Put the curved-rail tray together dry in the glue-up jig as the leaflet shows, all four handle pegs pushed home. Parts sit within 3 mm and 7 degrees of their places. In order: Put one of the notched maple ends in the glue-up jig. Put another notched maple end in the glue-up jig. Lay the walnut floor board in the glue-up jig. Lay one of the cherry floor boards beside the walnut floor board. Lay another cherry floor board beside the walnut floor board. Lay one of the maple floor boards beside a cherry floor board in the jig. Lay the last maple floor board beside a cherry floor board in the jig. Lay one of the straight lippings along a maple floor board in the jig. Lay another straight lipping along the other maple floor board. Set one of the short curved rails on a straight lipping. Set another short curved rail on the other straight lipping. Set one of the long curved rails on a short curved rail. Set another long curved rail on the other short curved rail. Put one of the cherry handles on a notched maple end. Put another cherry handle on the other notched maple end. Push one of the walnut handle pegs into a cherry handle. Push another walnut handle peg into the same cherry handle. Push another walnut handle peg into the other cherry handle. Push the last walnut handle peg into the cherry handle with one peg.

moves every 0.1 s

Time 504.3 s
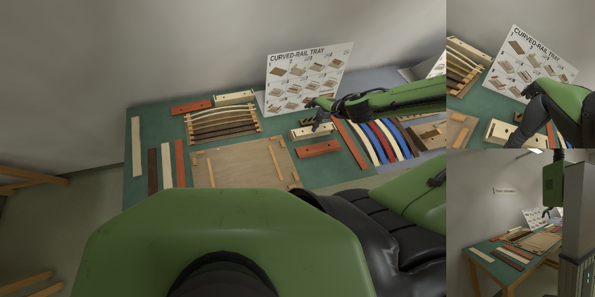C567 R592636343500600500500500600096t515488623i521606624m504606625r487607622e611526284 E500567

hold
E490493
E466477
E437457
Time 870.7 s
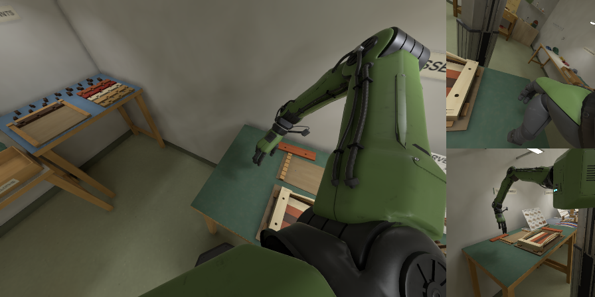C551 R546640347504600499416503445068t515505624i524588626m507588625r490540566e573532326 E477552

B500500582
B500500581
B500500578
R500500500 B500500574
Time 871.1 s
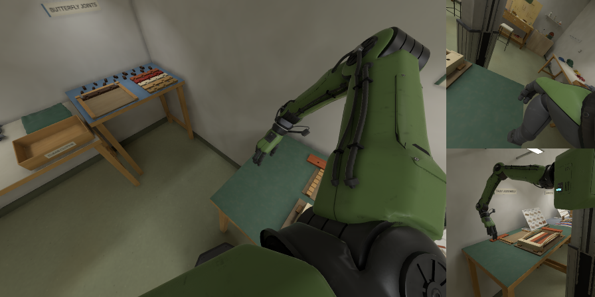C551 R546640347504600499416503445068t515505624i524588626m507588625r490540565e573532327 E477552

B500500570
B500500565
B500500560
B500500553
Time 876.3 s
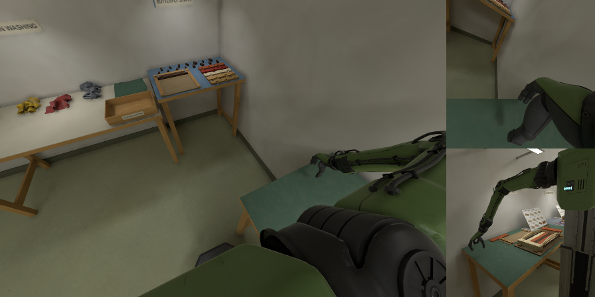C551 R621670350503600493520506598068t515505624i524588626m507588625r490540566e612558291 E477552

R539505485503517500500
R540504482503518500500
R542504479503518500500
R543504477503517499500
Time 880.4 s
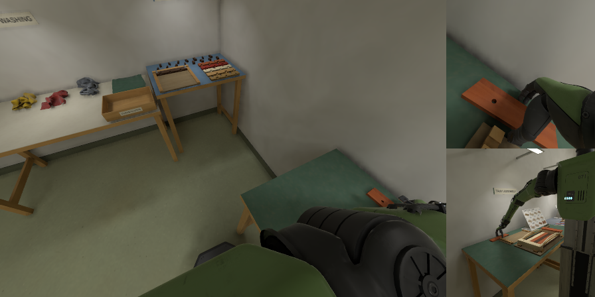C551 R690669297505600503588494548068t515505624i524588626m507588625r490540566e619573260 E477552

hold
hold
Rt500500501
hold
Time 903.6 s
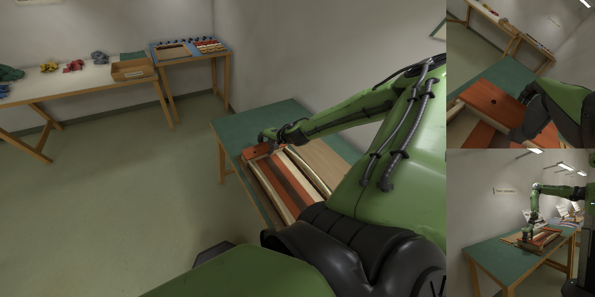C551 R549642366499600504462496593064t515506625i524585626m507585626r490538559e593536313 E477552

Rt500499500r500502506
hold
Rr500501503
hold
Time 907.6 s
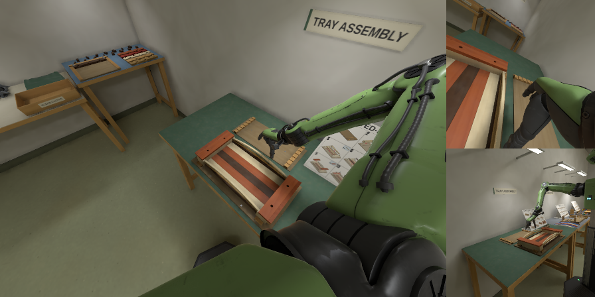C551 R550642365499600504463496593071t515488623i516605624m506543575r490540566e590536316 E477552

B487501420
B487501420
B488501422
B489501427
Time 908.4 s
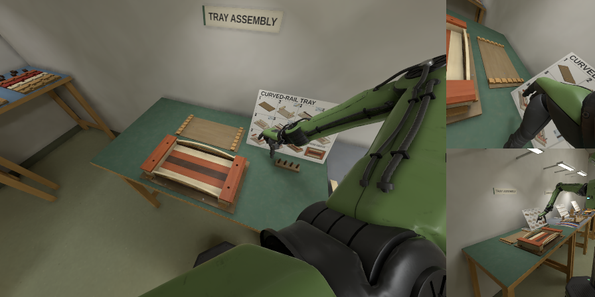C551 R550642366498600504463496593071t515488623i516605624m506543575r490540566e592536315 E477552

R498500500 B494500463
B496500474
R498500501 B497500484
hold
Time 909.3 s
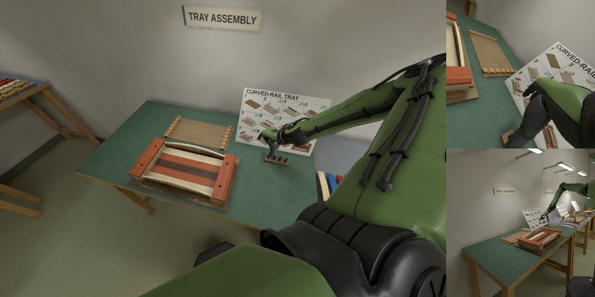C551 R549642366499600504463496593071t515488623i516605624m506543575r490540566e593536313 E477552

hold
hold
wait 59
R511507499500505500500t500512502i499488502
R521513498500509500500t500517502i499483502
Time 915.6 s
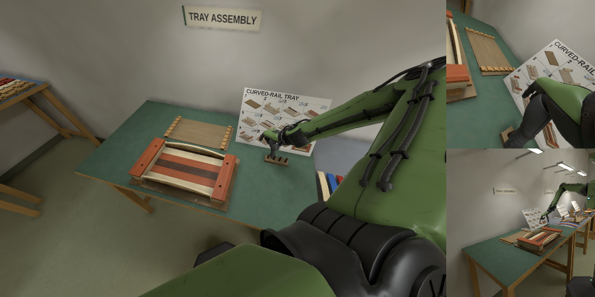C551 R553644365499600504467496594060t515495624i515597625m506543575r490540566e595537313 E477552

R521513497500509500500t500515501i500485501
R515509498500507500500t500510500i500490500
R508505499t500510500i500490500
Rt500512500i500490500
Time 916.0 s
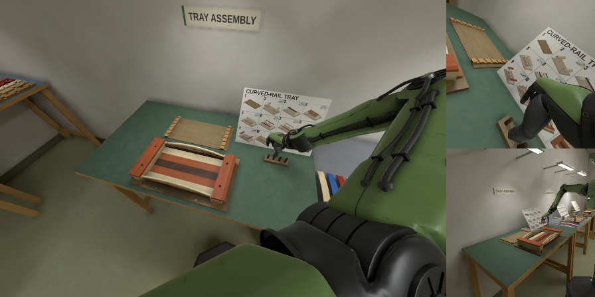C551 R558647365499600504475496597036t515511625i515581626m506543575r490540566e597540310 E477552

Rt500510500i500490500
Rt500509500i500488500
Rt500509500i500487500
Rt500510500i500493500
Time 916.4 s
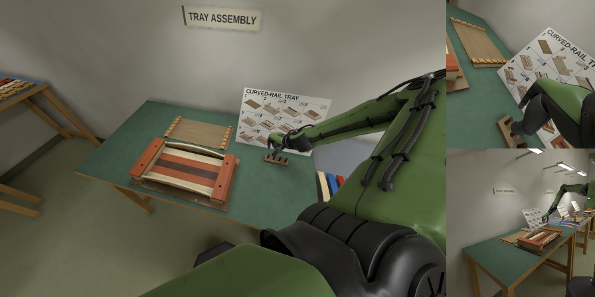C551 R558647365499600504475496597017t515523625i515566626m507543574r490540566e597540310 E477552

Rt500501499i500496499
Rt501509498i502488497m500500498r500500499
Rt500502500i500498500m500501500r499500500
Rt500509498i501493498m500500499r500500499
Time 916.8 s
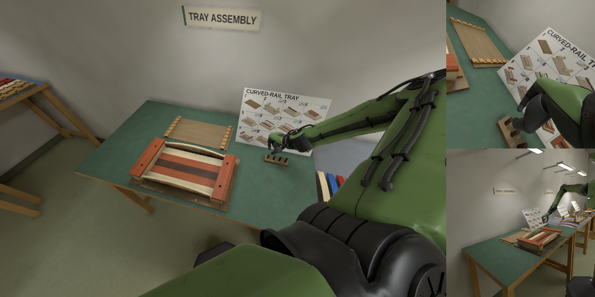C551 R558647365499600504475496597007t516529624i516560625m507544574r490540565e597540310 E477552

Rt499499501i499505501m500500501r500500501
Rt499500501i499504501
Rt500498501
hold
hold
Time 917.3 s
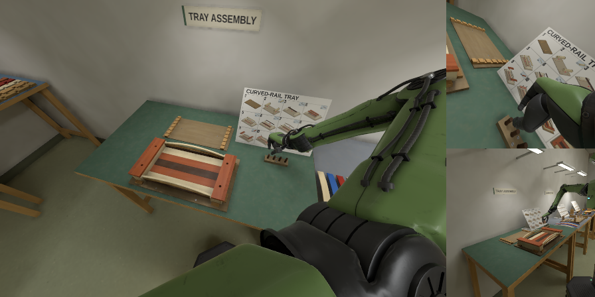C551 R558647365499600504475496597008t515530624i515563626m507543574r490540566e597540310 E477552

R500501500
R500507500e500507500
R500515500e499515501
R499521500e498519502
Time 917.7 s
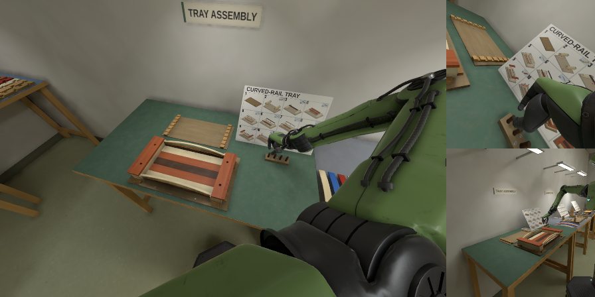C551 R558647365499600504475496597008t515530624i515563626m507543574r490540566e598541310 E477551

R499520500e499520501
R499514500e500515500
R500506500e500506500
hold
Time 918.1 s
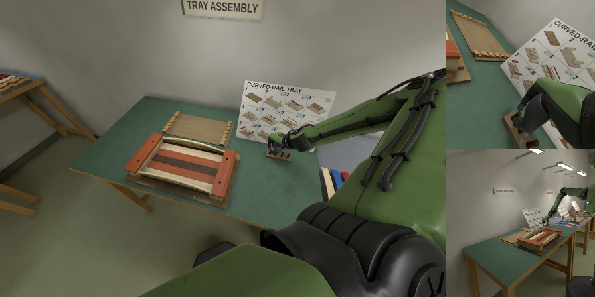C551 R558647365499600504475496597008t515530624i515563626m507543574r490540566e597540310 E477552

hold
hold
Rt500502500i500498500
Rt500505500i501495500
Rt500505500i501494500
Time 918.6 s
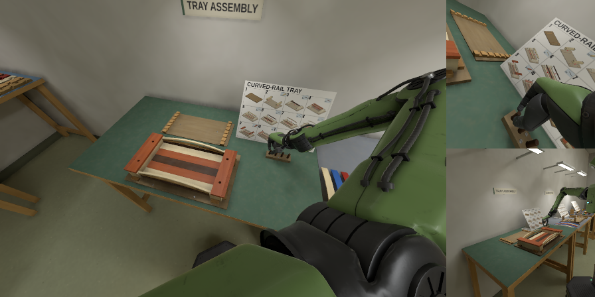C551 R558647365499600504475496597003t515533624i516560626m507543574r490540566e597540310 E477552

Rt500505500i501494500
Rt500505500i501494500
Rt500502499i500497499
Rt501507497i501492496m500500498r500500498
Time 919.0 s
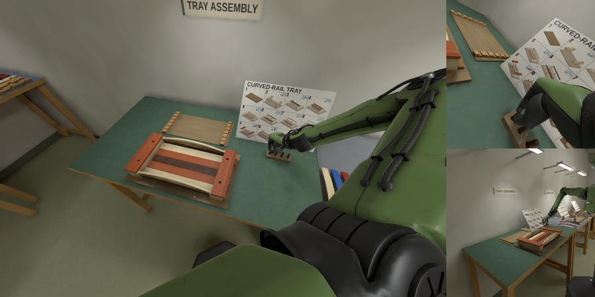C551 R558647365499600504475496597000t515535625i516557626m507543574r490540566e597540311 E477552

Rt501513495i502487494m500500497r500500497
Rt501515495i502487495m500500497r500500497
Rm500500497r500500497
Rm500500497r500500497
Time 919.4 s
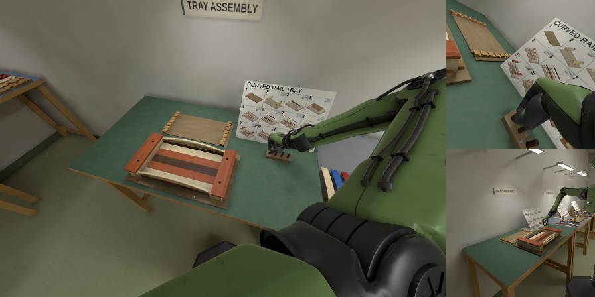C551 R558647365499600504475496597000t515537624i516556625m507544570r490540562e597540310 E477552

Rt502513496m500500497r500500497
Rm500500497r500500497
Rm500500497r500498499
Rr500498499
hold
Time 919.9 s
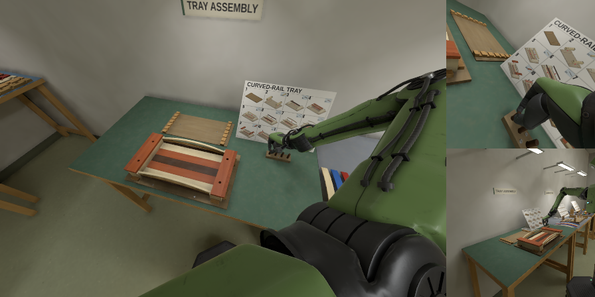C551 R558647365499600504475496597000t515537624i516556625m507544566r490539559e597540310 E477552

Ri502486495r500499499
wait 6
R500498500
R500494500e500494500
R500486500e500486500
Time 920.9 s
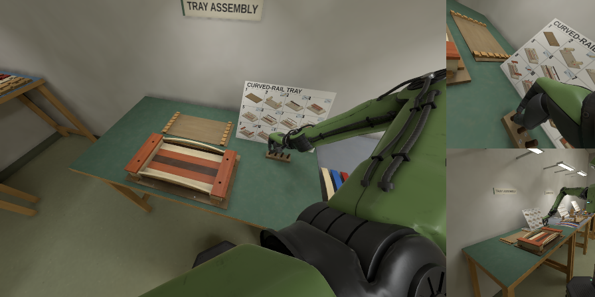C551 R558647365499600504475496597000t515536624i516556625m507544566r490538558e597540310 E477552

R500478499e501481499
R500472499e504479496
R500471499e504479496
R500473499e502479498
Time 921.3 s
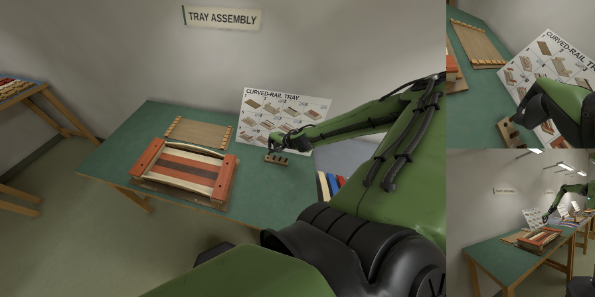C551 R558646365499600506475494597000t515536624i516556625m507544566r490538558e598541309 E477552

R501475499e500478500
R501478499e499477502
R501483499e495477505
R500491499e496487504
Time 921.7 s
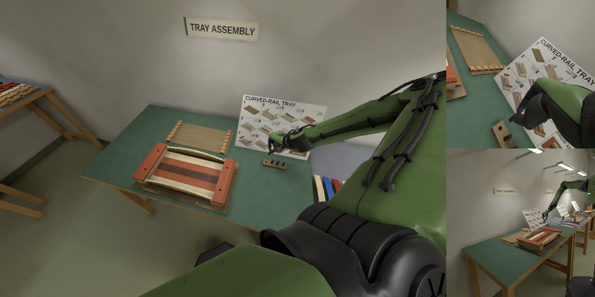C551 R558646365499600505475495597000t515536624i516556625m507544566r490538558e598540310 E477552

hold
hold
hold
hold
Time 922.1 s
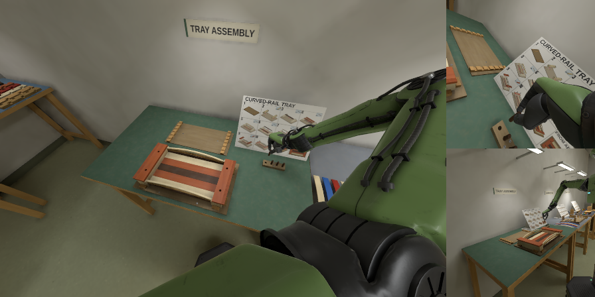C551 R558647365499600504475496597000t515536624i516556625m507544566r490538558e597540310 E477552

hold
B495500509
B487500525
B478499543
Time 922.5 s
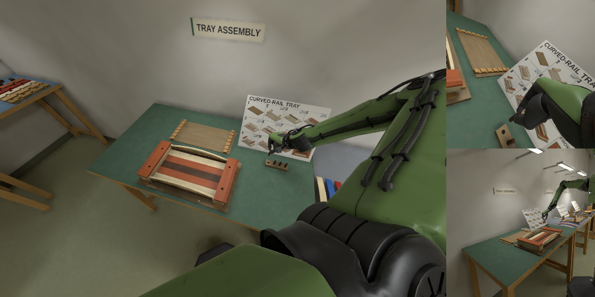C551 R558647364499600504475496597000t515536624i516556625m507544566r490538558e598540309 E477551

R499498498 B472499555
B469498561
R499499499 B470498560
B474499551
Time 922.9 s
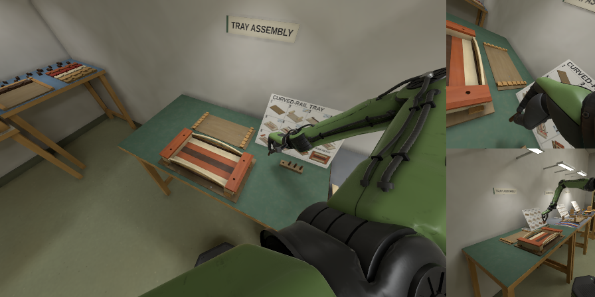C551 R558647365499600504475496597000t515536624i516556625m507544566r490538558e598540311 E477552

B481499536
R501501501 B490500519
R501501501
R501501501
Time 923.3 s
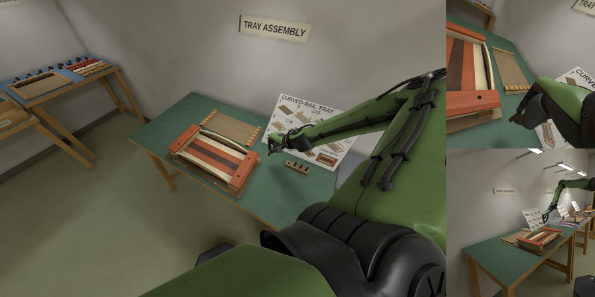C551 R558647365499600504475496597000t515536624i516556625m507544566r490538558e597540311 E477552

hold
hold
hold
R492495500500495500500
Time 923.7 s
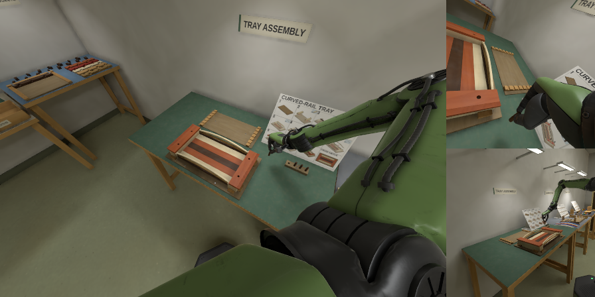C551 R558647365499600504474496597000t515536624i516556625m507544566r490538558e598541310 E477552

R483491502499491500500
R477487502499488500500
R475485501499485500500
R475483499499484500500
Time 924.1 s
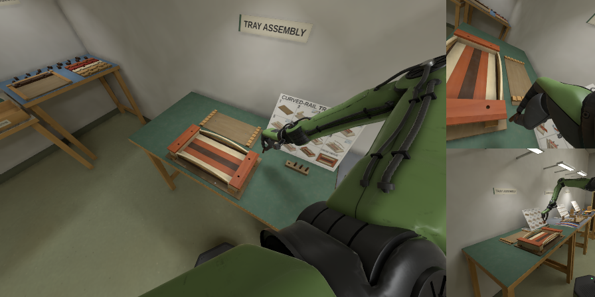C551 R548641365499600503456497590000t515536624i516556625m507544566r490538558e594536313 E477552

R476483498499484500500
R476483497500484500500
R477483497500485500500
R478483495499485500500
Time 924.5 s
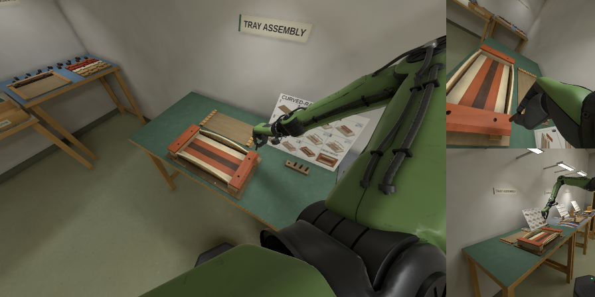C551 R538634364499600502436498577000t515536624i516556625m507544566r490538558e590530315 E477552

R480484494499485500500
R486488495500488500500
R491492497500493500500
R496496498500497500500
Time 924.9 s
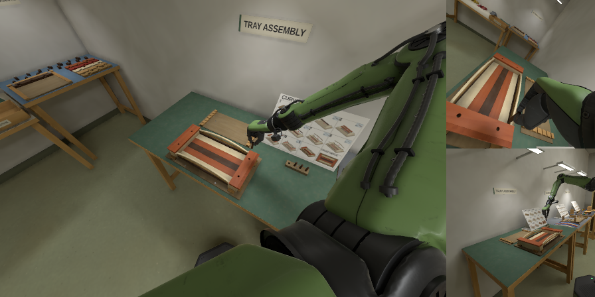C551 R533629362499600501426499567000t515536624i516556625m507544566r490538558e586525316 E477552

hold
hold
hold
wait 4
R500502500
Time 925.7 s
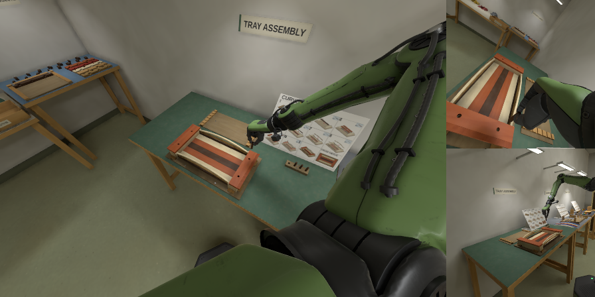C551 R532629362499600501425498566000t515536624i516556625m507544566r490538558e586525316 E477552

R500508500e500508500
R500516500e500516500
R500523501e498520501
R500527501e497522502
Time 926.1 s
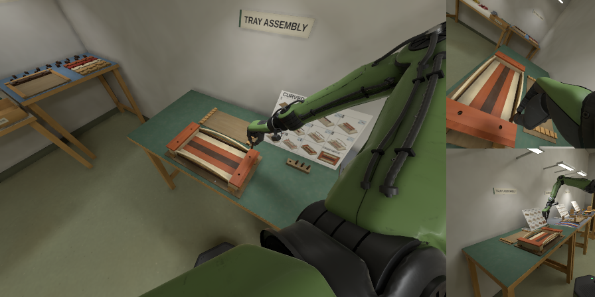C551 R533629362499600501425499566000t515536624i516556625m507544566r490538558e586525316 E477552

R499527501e498522502
R498525500e499522501
R498524500e499522501
R498522501e500522500
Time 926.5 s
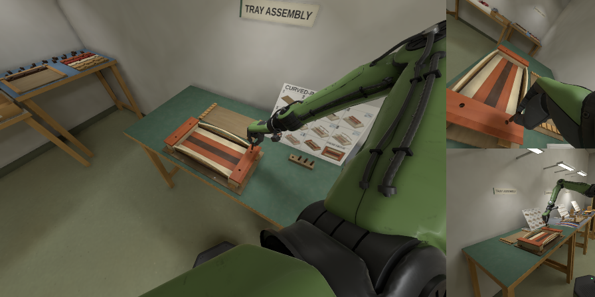C551 R533630362500600500425500567000t515536624i516556625m507544566r490538558e586526316 E477552

R499516502e502520498
R499507501
hold
hold
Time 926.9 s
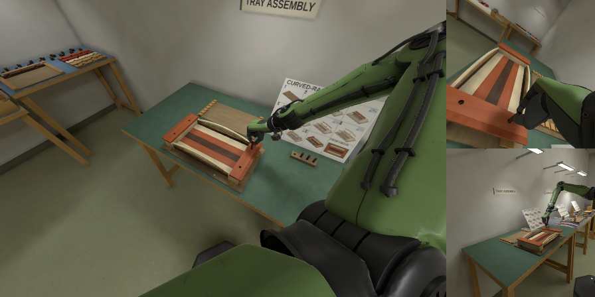C551 R532629362499600501425498566000t515536624i516556625m507544566r490538558e586525315 E477552

hold
R500501500
hold
R500503500e500503500
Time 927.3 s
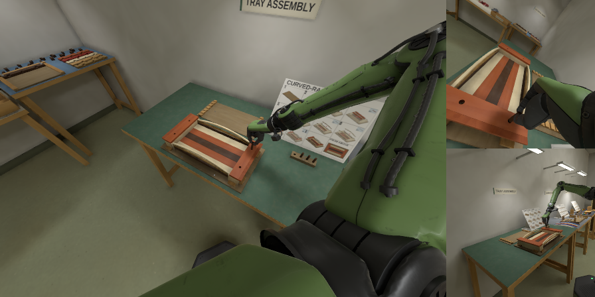C551 R532629362499600501425499566000t515536624i516556625m507544566r490538558e586525316 E477552

R500506500e500506500
R500506500e500506500
hold
hold
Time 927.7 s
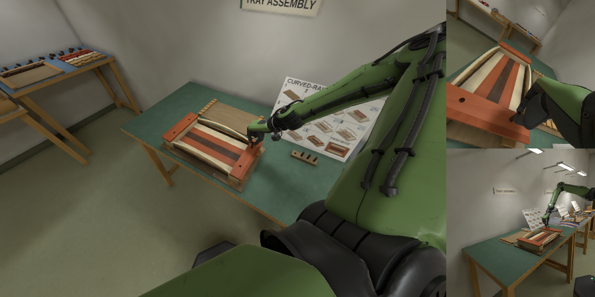C551 R532629362499600501425499566000t515536624i516556625m507544566r490538558e586525316 E477552

hold
hold
hold
R499503500e500503500
R499507500e500507500
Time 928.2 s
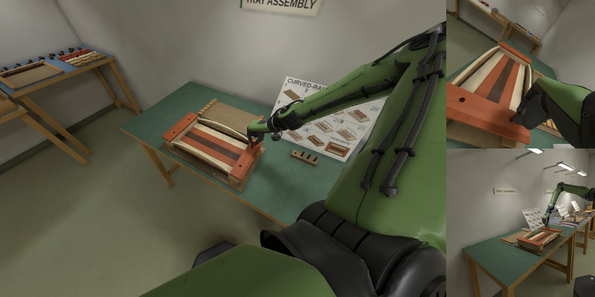C551 R532629362499600501425498566000t515536624i516556625m507544566r490538558e586525316 E477551

R500508500e500508500
R500505500e500505500
hold
hold
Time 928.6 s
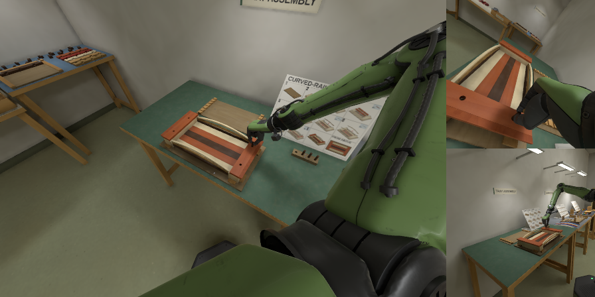C551 R532629362499600501425498566000t515536624i516556625m507544566r490538558e586525316 E477552

hold
R500501500
R500506500e500507500
R500512500e500512500
R500512500e499512500
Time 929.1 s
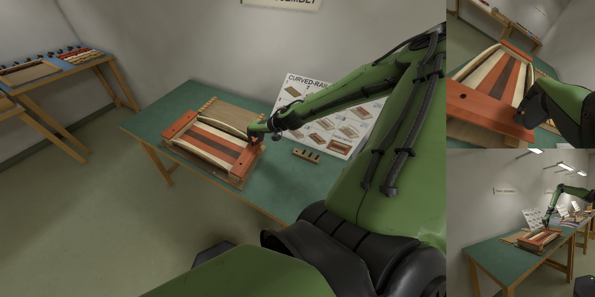C551 R532629362499600501425498566000t515536624i516556625m507544566r490538558e587525316 E477552

R499506500e499506500
hold
hold
hold
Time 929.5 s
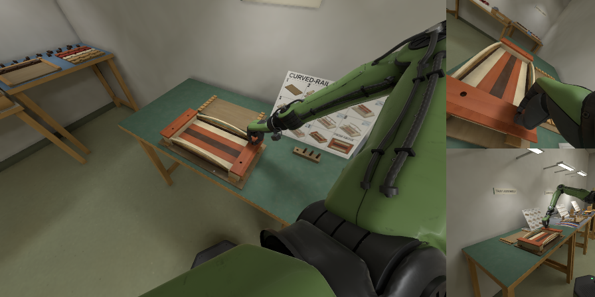C551 R532629362499600501425498566000t515536624i516556625m507544566r490538558e586525316 E477552

Rt501510497i502490496
Rt501503499i501496499
Rt500499500i500501500
Rt500498500i499502500
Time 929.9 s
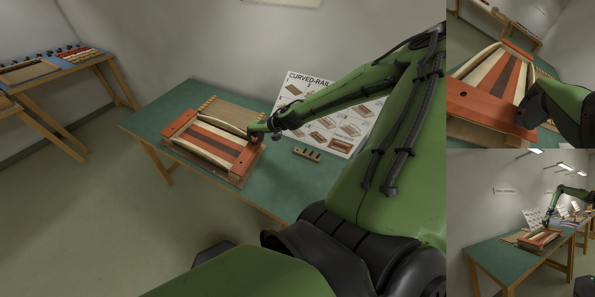C551 R532629362499600501425499566001t515535624i516557626m507544566r490538558e586525316 E477552

Rt500497500i499503500
Rt500496500i499504500
Ri499505500m500499503r500501504
Rm500498504
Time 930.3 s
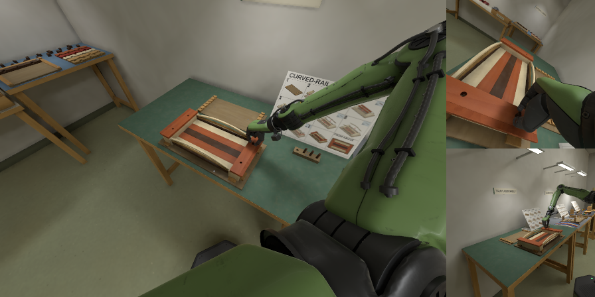C551 R532629362499600501425499566006t515531624i515562626m507543568r490538561e586525316 E477552

Ri500502500m500498504r500501504
Rm500500502r500502504
Rm500500502
Rr500501502
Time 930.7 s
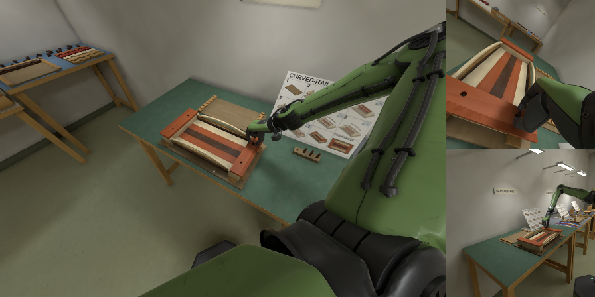C551 R532629362499600501425498566007t515530624i515563626m507542572r490540565e586525316 E477552

Rm499500502r500500501
hold
Rm500501501
R500499500m500501501
R500496500m500501501e500496500
R500490500m500501501e500489500
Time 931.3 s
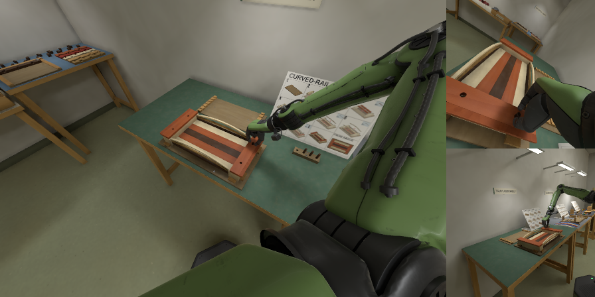C551 R532629362499600501425498566007t515530624i515563626m506543573r490540566e586525316 E477552

R500483499e500483500
R500477499e501479499
R500472499e502477498
R501472499e502477498
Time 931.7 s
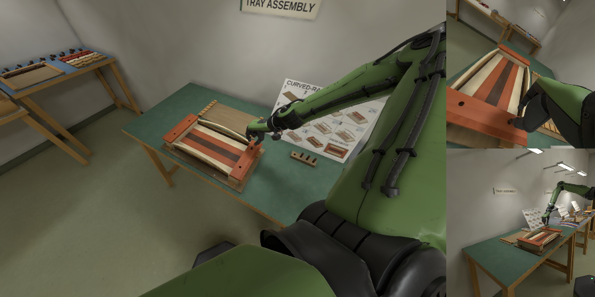C551 R532628362498600501425498566008t515530624i515563626m506543574r490540566e587526315 E477552

R501474499e501478499
R502475499e500478500
R501476499e500478500
R501475499e500478500
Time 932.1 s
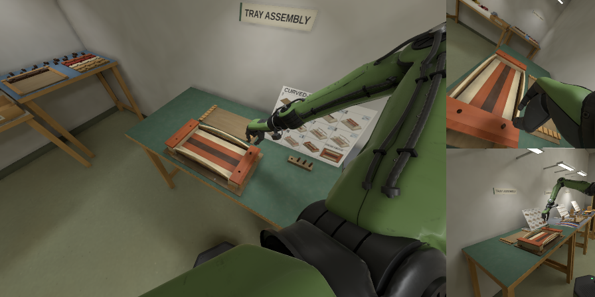C551 R532628362498600501425497566008t515530624i515563626m506543574r490540566e587526315 E477552

R501476498e500478500
R501476498e500478500
R501480498e499478501
R502486499e498482502
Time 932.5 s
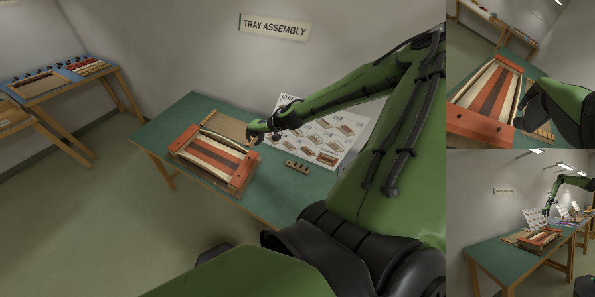C551 R532629362499600501425498566008t515530624i515563626m506543574r490540566e587526315 E477551

R501493500
hold
hold
hold
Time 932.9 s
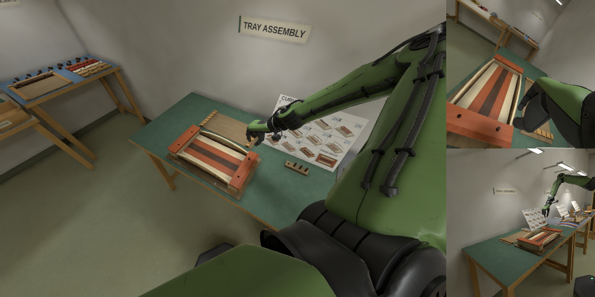C551 R532629362499600501425498566008t515530624i515563626m506543574r490540566e586525316 E477552

hold
R510510499500504500500
R521521498500508500500
R531528498500512500500
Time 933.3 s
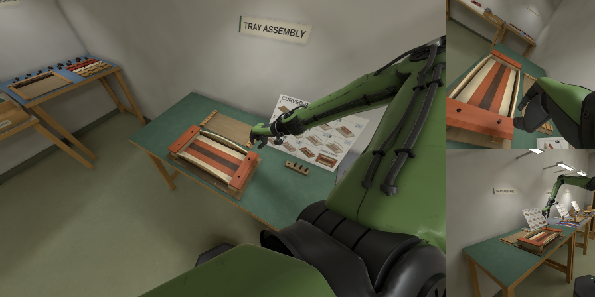C551 R538635362499600501431498572008t515530624i515563626m506543574r490540566e590529314 E477552

R537530499500514500500
R540529499501516500500
R541527498501516500500
R542525498501517499500
